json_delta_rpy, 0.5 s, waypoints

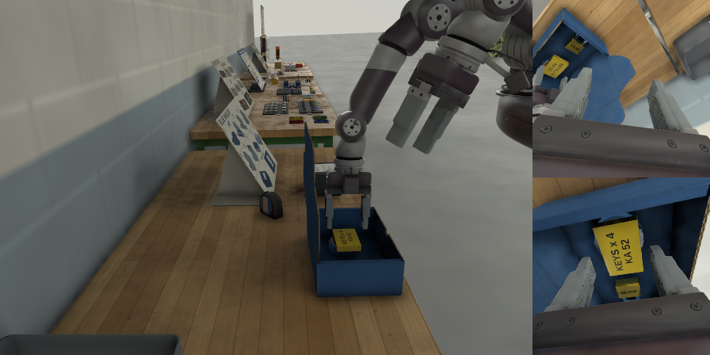R 496 -61 71, 3 15 -99, -100 0 -3, 71. L 442 190 333, 43 0 -90, 70 63 33, 72. Base. Camera 638 818 505, 4 -94 -34, -100 -3 -4

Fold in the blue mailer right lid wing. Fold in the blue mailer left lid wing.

{"right": {"position": {"x": -33.5, "y": -76.3, "z": 61.0}, "rotation": {"roll": -6.0, "pitch": -20.1, "yaw": -0.9}, "grip": 0.55}, "left": {"position": {"x": 1.9, "y": -11.9, "z": -115.0}, "rotation": {"roll": 10.2, "pitch": -1.6, "yaw": -21.1}, "grip": 0.62}, "base": {"forward": -0.3, "left": 0.1, "turn_left": 0.0}}
